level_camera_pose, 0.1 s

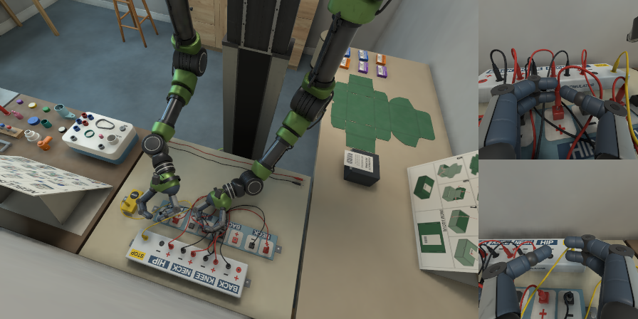R -221 683 192, -22 27 -94, -98 -4 22, 17, tips 0 -18 130, 12 16 131, -12 17 131. L -77 748 182, -45 6 -89, -89 8 46, 3, tips 0 10 129, 12 -9 130, -12 -10 131. Base. Camera 810, 5 85 52, 100 -6 0
R445671298478527406402496522017t500500500i500500500m500500500 L481687296455506411411508546003t500500500i500500500m500500500 B500500500

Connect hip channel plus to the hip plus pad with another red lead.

L481688296455506411411508546000t500489493i500507496m500510495
